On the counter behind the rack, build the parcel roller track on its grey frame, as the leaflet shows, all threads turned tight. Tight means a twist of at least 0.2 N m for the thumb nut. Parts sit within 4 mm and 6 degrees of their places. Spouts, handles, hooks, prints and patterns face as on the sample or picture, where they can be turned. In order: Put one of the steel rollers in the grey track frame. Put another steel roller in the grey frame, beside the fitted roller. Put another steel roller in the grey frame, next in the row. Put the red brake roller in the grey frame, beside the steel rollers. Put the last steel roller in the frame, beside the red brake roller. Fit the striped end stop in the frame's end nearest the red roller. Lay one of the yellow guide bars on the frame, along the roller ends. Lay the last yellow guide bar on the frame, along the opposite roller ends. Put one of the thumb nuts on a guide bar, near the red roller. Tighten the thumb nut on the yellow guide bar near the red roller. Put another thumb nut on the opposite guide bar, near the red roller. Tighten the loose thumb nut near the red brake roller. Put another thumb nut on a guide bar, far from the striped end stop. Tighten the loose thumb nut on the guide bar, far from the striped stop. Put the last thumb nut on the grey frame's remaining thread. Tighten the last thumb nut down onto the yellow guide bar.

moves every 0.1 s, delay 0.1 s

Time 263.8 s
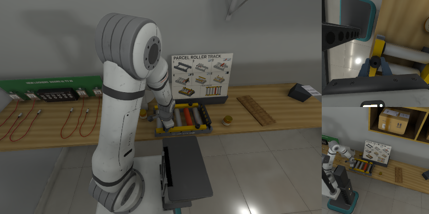C551 R508668343500600499460501592028e486526307 E405550

R499500500501553500500
R499500500501553500500
R499500500501552499500
R499500500501552499500
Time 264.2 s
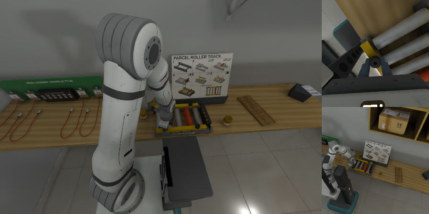C551 R508668343500600499546501589028e487526307 E405550

R499500500501549499500
R499500500501531499500
R499500500501512500500
hold
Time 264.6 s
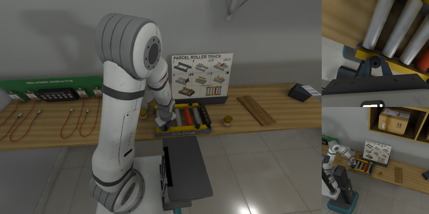C551 R508668343500600499585500552029e486526307 E405550

hold
R499500499500517500500
R499500499500529500500
R499500499500522500500
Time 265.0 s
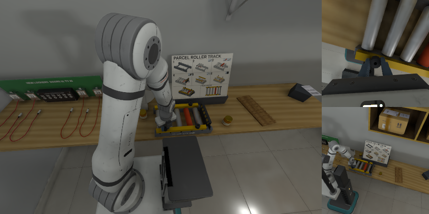C551 R508668343500600499592500539029e486526307 E405550

hold
hold
R499500499500502500515
hold
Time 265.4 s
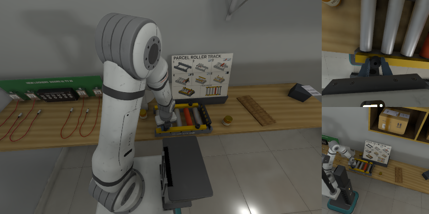C551 R508668343500600499596500528029e486526307 E405550

hold
hold
R500498500
R500492500
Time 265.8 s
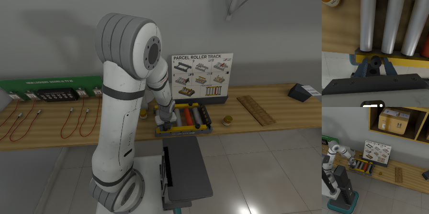C551 R508668343500600499597500526044e486526307 E405550

R500484501500499500500
R499473506500495499500
R497465513499490499500
R493465524498481497500
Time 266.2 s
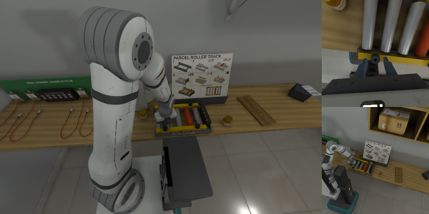C551 R507659345501600499595499531044e483523302 E405550

R491468535497473496500
R490472542496470495500
R489474543497469495500
R489476544498469495500
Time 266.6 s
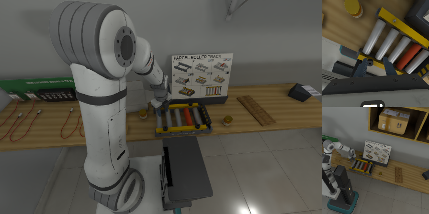C551 R504646361509600496575496566044e476521300 E405550

R488477545498469495500
R487478546498469495500
R486480546498469495500
R484483547498470495500
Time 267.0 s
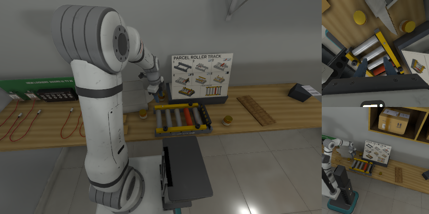C551 R499636381517599499536495593044e472523306 E405550

R483485548498470495500
R481487548499469496500
R478489547499469497500
R474493545498469498500
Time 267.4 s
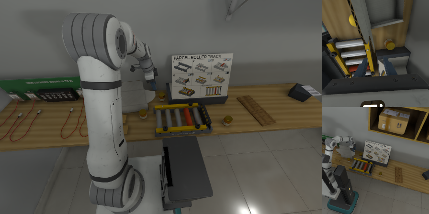C551 R491629402523597506489497599044e469527315 E405550

R469498543498469498500
R463504537498469498500
R458509531498470499500
R454514525498472500500
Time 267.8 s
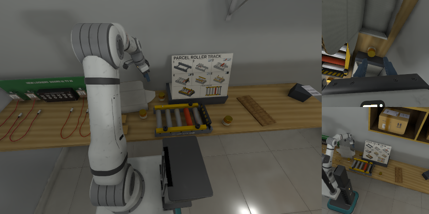C551 R476630419521597512445501584044e464534325 E405550

R452518521498473500500
R450520516498474500500
R450521512498475500500
R450523508498475501500
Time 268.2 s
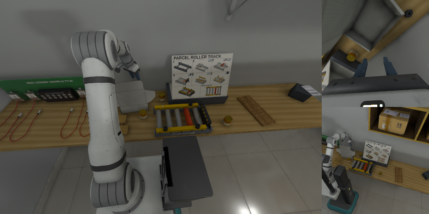C551 R455638428515597516416504555044e456541333 E405550

R451525506497475501500
R452527505497475501500
R453530504496476501500
R456533503495476501500
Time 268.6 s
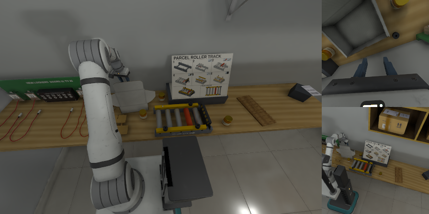C551 R434649431508598516402505519044e447548338 E405550

R460536501494477501500
R466539499493479502500
R472539498493481502500
R481532498493486501500
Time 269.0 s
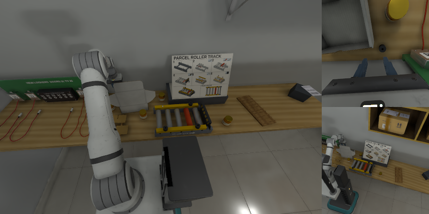C551 R417665431502600508401503486044e439560346 E405550

R488523497494491501500
R494514497496495501500
R497507499
R499503499500499500500
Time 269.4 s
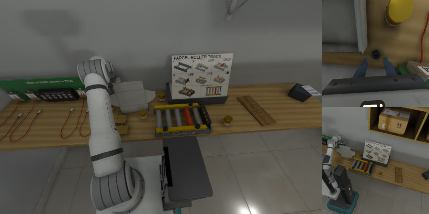C551 R412675430500600500404500473044e436571351 E405550

R500501500500499500500
hold
hold
R500499500
hold
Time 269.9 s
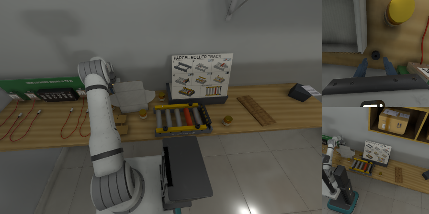C551 R412675430500600500404500472044e436571351 E405550

hold
hold
R500504500500498500500
R500508500500495500500
R499511501500492500500
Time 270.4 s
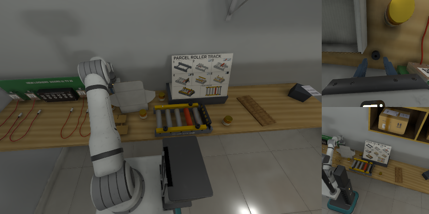C551 R412676430500600500404500471044e435572351 E405550

R499512501500489500500
R499514500500489500500
R499514500500492500500
R500513500500496500500
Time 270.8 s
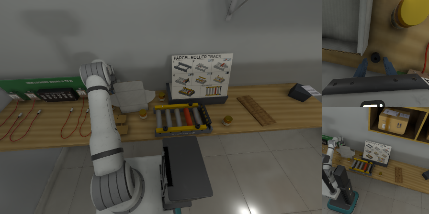C551 R412681430500600500409500458044e435575353 E405550

R500511500
R500508500
R500505500
hold
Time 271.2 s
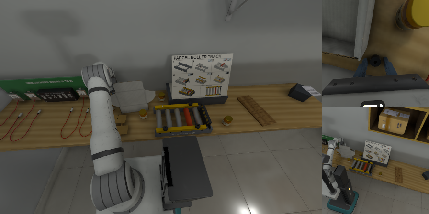C551 R412686430500600500411500454044e435578354 E405550

hold
hold
R500500500500500500460
R500500500500500500460
R500500500500500500460
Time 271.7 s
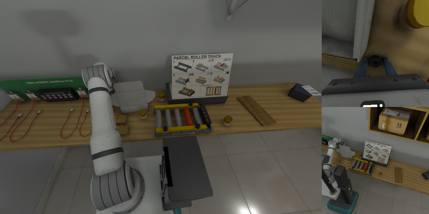C551 R412687430500600500411500454039e435578354 E405550

R500500500500500500466
hold
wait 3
R500492500
R499483499500499500500
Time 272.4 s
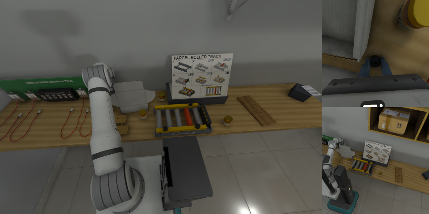C551 R412687430500600500411500454028e435578354 E405550

R497471498502497501500
R495461496504493501500
R500454494505487502500
R510453493506482502500
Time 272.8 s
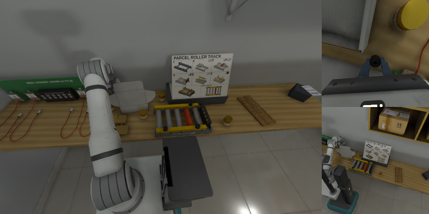C551 R410675429499600503414501450028e435569350 E405550

R528460495503480502500
R542470497500480501500
R550481498499481499500
R553487497499482498500
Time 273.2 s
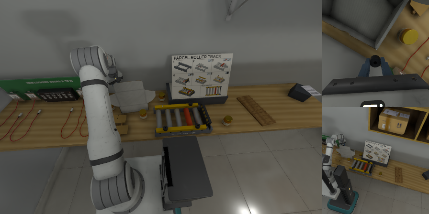C551 R421658427494600507431501427028e443554343 E405550

R554492496499482498500
R555495496499482499500
R555496497499482499500
R554495497499482498500
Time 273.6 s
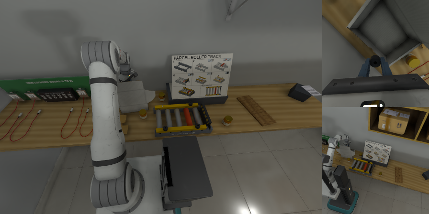C551 R445654425494600504454501411028e455549341 E405550

R554496497499482498500
R554497496499482498500
R555497493499481498500
R554496490500481498500
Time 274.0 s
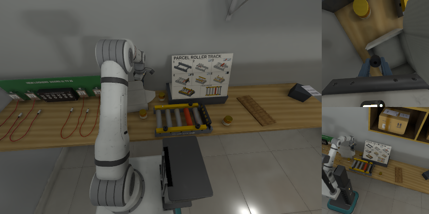C551 R466652424495600502476501403028e467548341 E405550

R552497484500481498500
R549498479500481498500
R543500470500480498500
R536501462500480498500
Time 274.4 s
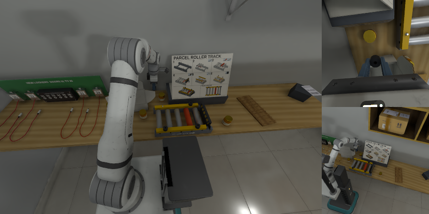C551 R491651417497600501509501400028e477546337 E405550

R525501456500481498500
R515502455499483498500
R508502463499487499500
R504502473500492499500
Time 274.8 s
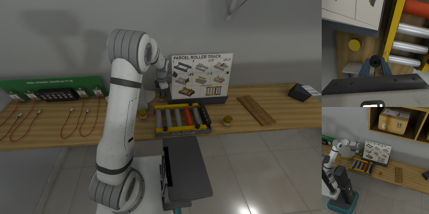C551 R503652399499600500537500407028e481537327 E405550

R502501484500495500500
R501500492499497500500
R500500497
R500500499
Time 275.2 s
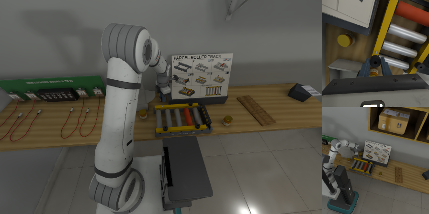C551 R505652391500600500545500411028e482534322 E405550

hold
R500500500
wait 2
R500507500
R500515500
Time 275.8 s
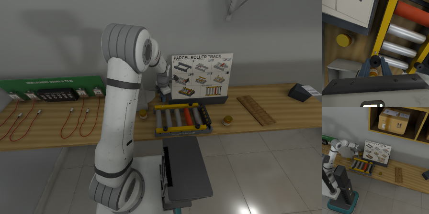C551 R505652390500600500545500411028e481534322 E405550

R499524500
R499528500
R500524500
R500516500
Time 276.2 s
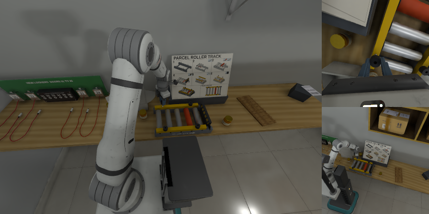C551 R504662390500600499545499411028e483538327 E405550

R500510499
R500506499501504500500
R500504500500523500500
R500502501500544500500
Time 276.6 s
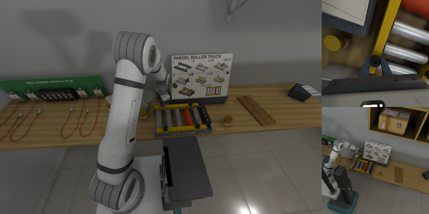C551 R504667390500600500543500410028e484540329 E405550

R500501501500553500500
R501501501500555500500
R501501500500555500500
R501501500500555500500
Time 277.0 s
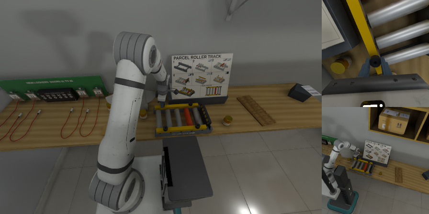C551 R504667390500600500472500404028e484540330 E405550

R501501500500556500500
R500501499500556500500
R500501499500555500500
R500501499500551500500
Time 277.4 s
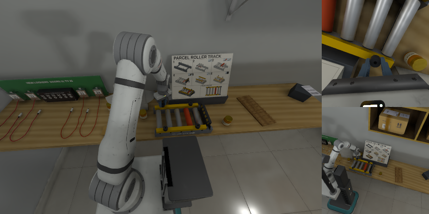C551 R505667390500600500410500457028e484540329 E405550

R500501499500533500500
hold
hold
hold
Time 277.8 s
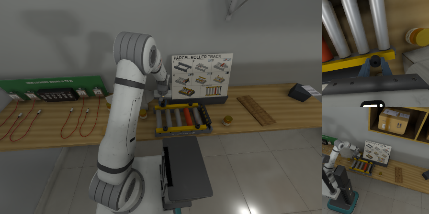C551 R505667391500600500400500505028e484540330 E405550

R499501499500500500510
R499501499500500500509
hold
hold
R500499500
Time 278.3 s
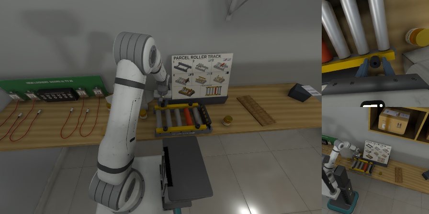C551 R504668390500600500400500505037e484540330 E405550

hold
R500499500500487500500
R500499500500465500500
R500499500500450500500
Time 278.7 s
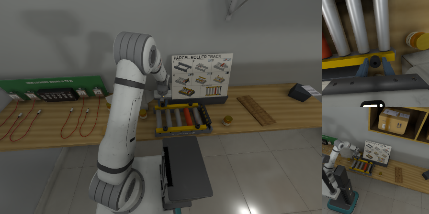C551 R504667390500600500400500490037e484540329 E405550

R500500500500446500500
R500500500500445500500
R500499500500444500500
R500499500500444500500
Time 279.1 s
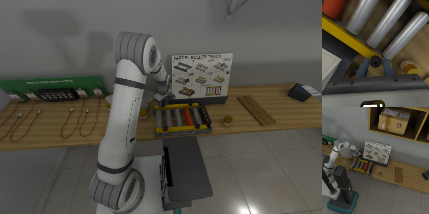C551 R505667390500600500439500421037e484540329 E405550

R500499500500445499500
R500500500500445499500
R499500500500445500500
R500500500500457500500
